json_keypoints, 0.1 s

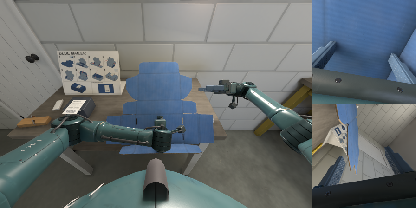R 566 -243 1031, 2 100 1, -77 1 64, 83. L 433 -19 876, 68 0 -73, -73 -2 -68, 110. Base. Head 0 43. Camera 111 0 1351, 73 0 -68, 0 -100 0
{"right": {"points": [563.6, -363.3, 1030.3, 605.6, -243.9, 998.3, 526.6, -242.9, 1064.5]}, "left": {"points": [351.2, -18.5, 963.8, 385.1, -20.4, 831.6, 480.3, -17.6, 919.7]}, "base": [0.0, 0.0, 0.000], "head": [-0.001, 0.750]}

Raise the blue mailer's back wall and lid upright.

{"right": {"points": [564.4, -363.6, 1029.8, 606.4, -244.2, 997.8, 527.5, -243.1, 1064.0]}, "left": {"points": [335.3, -17.5, 948.6, 389.3, -19.4, 823.3, 469.8, -16.5, 925.3]}, "base": [0.2, 0.0, 0.000], "head": [0.000, 0.750]}
